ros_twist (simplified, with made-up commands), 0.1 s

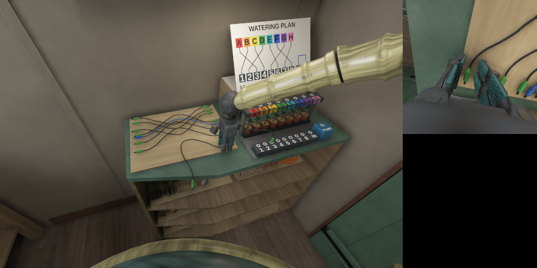R 699 18 907, 0 0 -100, 90 43 0, 30. Base. Camera 130 16 1520, 70 14 -70, 20 -98 0

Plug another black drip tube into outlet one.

twist: {linear: {x: 0.000, y: 0.000, z: 0.000}, angular: {x: 0.00, y: 0.00, z: 0.00}}
gripper: {position: 0.000}
cmd_vel: {linear: {x: 0.000, y: 0.000}, angular: {z: 0.00}}
